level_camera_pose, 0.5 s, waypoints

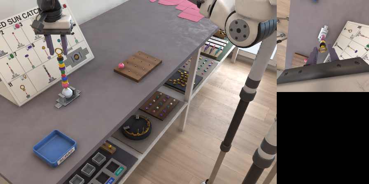R -259 477 765, 1 100 0, -100 1 -3, 34. Camera 696, 2 65 76, 100 -3 0
R435619441501600500400501497034

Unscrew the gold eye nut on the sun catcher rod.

R435619441500600500451500587000
